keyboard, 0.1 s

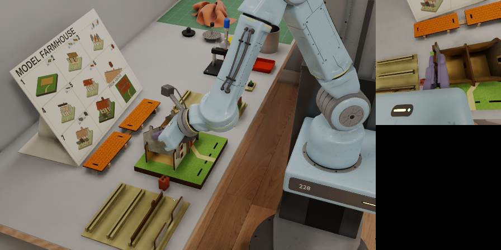R -75 727 976, -76 57 31, 38 0 92, 3. Base. Camera 838, 0 58 81, 100 0 0

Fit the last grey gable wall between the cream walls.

> f1 x3
